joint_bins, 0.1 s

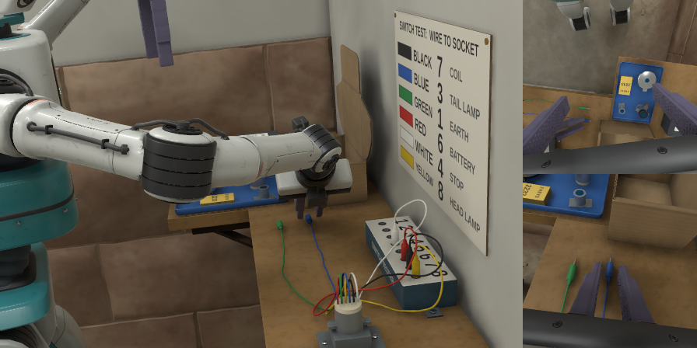R joints 76 49 -91 83 -60 47 -58, 563 -132 32, 19 68 -70, 96 -27 0, 26. L joints 127 16 -83 92 -53 105 -97, 342 26 351, 0 0 -100, 0 100 0, 128. Torso joints 362. Camera 135 -1183 507, 29 90 -33, 94 -34 -10

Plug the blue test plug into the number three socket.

126 126 128 126 128 127 127 51 128 128 128 128 128 128 128 255 128
